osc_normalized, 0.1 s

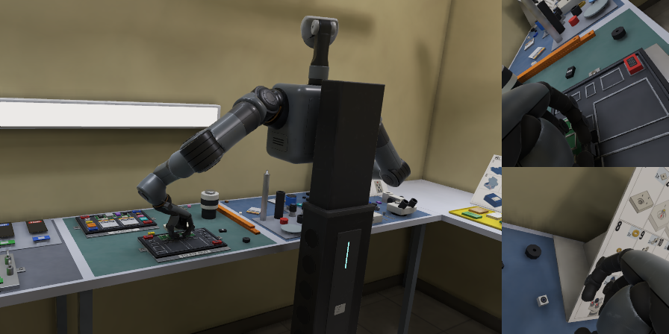R 423 -505 98, -1 -1 -100, 78 -62 0, 16, tips 17 23 108, 26 69 109, 6 44 75, -13 40 67. L 257 372 19, -2 -5 -100, -24 97 -4, 1, tips 17 -33 107, 25 -57 109, 6 -45 64, -14 -42 56. Base. Camera -1025 972 588, 81 -55 -21, -55 -83 8

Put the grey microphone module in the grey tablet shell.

[0.000, 0.000, 0.000, 0.000, 0.000, 0.000, 0.65, 0.000, 0.000, 0.000, 0.000, 0.000, 0.000, 0.000, 0.000, 0.000, 0.000, 0.000, 0.000, -0.001, -0.006, -0.011, -0.002, 0.000, -0.014, 1.00, 0.000, 0.000, 0.000, 0.000, 0.000, 0.000, 0.000, 0.000, 0.000, 0.000, 0.000, 0.000, 0.000, 0.000, 0.000]
